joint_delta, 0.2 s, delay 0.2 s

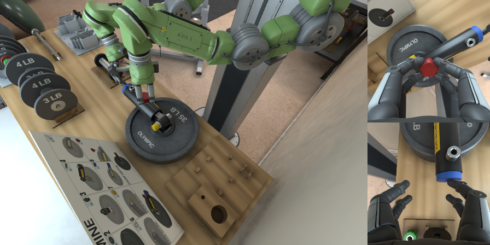R joints 17 -14 48 63 89 -148 41, 422 -184 83, -14 50 -85, 98 20 -5, 76, tips 18 -46 147, 18 46 147, -18 46 147, -18 -46 147. L joints -27 -19 76 54 53 -141 150, 449 17 177, 3 2 -100, -37 -93 -3, 17, tips 19 16 145, 18 -16 145, -18 -16 145, -18 17 145. Torso joints 799. Base. Camera 596 405 653, -35 -41 -84, -82 56 7

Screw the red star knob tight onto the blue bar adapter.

R507511483507504497496501t500500500i500500500m500500500r500500500 L407579508378487536584485t499476488i503536479m503537478r503463479 T502 B500500500
